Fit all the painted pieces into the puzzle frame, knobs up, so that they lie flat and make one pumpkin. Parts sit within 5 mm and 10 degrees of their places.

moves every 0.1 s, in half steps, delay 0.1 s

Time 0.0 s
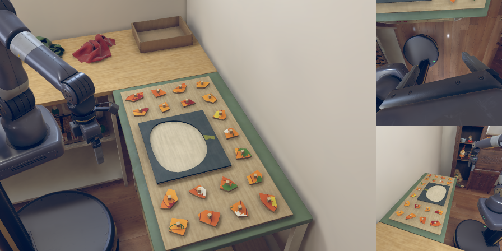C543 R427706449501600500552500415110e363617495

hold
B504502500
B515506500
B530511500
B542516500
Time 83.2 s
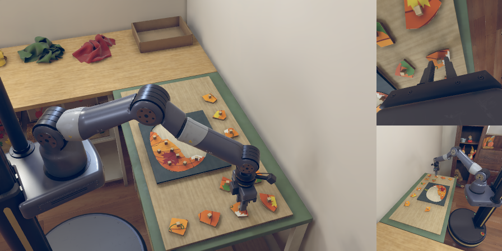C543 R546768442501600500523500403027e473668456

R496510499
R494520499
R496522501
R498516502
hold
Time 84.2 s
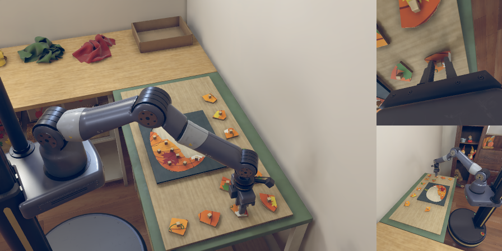C543 R545773442501600500523500403027e473670455

hold
hold
hold
hold
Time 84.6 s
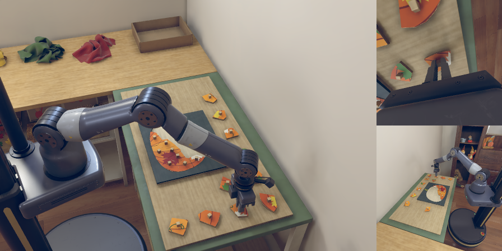C543 R545773442501600500523500403011e473670455

R498494502
R497470504
R496444509
R487440526500504500500
R475452546500510500500
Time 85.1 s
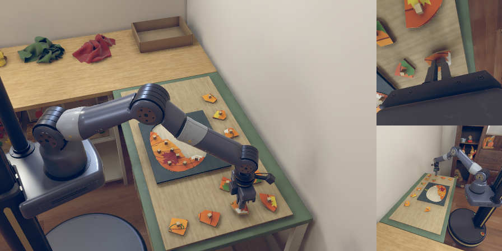C543 R545765443501600500523500403011e471663457

R464472573500514500500
R455488597502516500500
R448496612502518500500
R443498619500520500500
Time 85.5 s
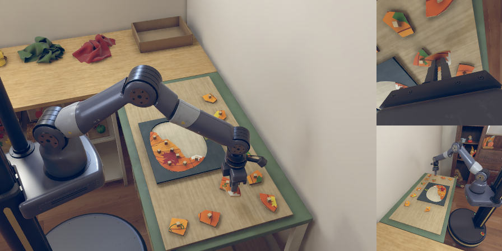C543 R537760460501600501512501401011e465653467

R442498621500522500500
R442498621502522500500
R443498617502520502500
R446498614500520502500
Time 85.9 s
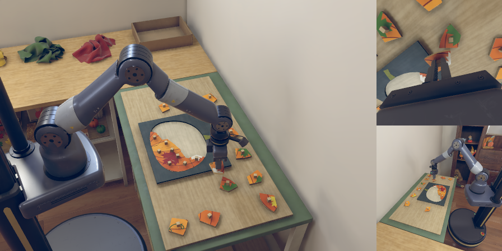C543 R525760487501600501496501400011e459645481

R452502603500518500500
R459508586502516500500
R470518561502512500500
R480526541502508500500
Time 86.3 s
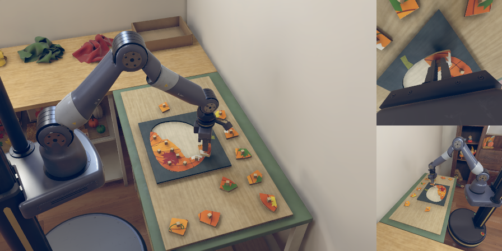C543 R515762508500600500483501401011e456644491

R488526520
R494522509
R498512502
hold
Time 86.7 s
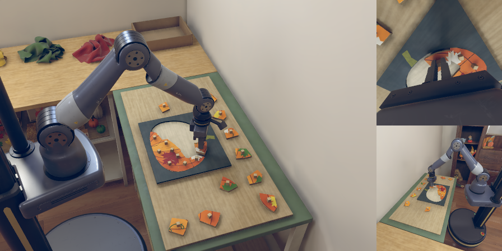C543 R513767512500600501481501402011e458646493

hold
hold
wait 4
R498502498
R498506498
